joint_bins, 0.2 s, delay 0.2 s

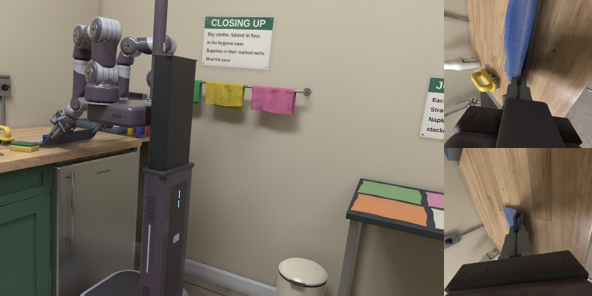R joints -19 -7 91 94 -162 46 91, 397 -129 974, 73 1 -68, -68 2 -73, 6. L joints -20 -8 92 94 -159 43 88, 394 123 971, 71 0 -70, -70 1 -71, 7. Torso joints 835. Base. Camera -944 1264 1270, 40 -90 -18, -90 -42 9

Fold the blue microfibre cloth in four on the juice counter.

132 120 114 133 130 115 120 12 131 121 114 133 132 116 119 11 128 128 128 128
